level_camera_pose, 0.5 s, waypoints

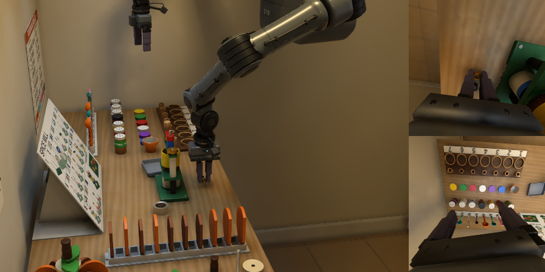R -234 524 2088, 0 100 0, 41 0 -91, 94. L 7 836 1584, 0 100 0, -98 0 -19, 17. Base. Camera 868, 0 40 92, 100 -1 0
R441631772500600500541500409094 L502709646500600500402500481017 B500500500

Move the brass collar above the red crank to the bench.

L502714646500600500402500481032
